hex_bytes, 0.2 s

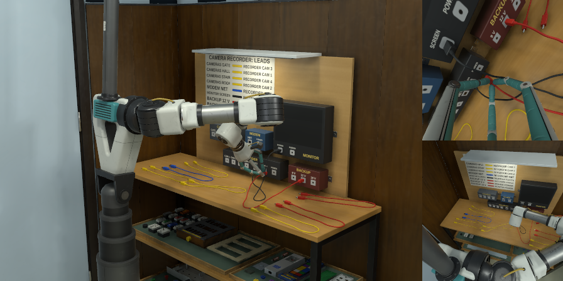R 205 647 2162, 50 71 50, -50 70 -50, 7, tips 0 -14 200, 8 3 199, -7 2 198. Base. Camera 717, 0 23 97, 100 1 0

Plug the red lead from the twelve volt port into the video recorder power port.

8067898B1800800800FFF800800800800800800800800800800800800
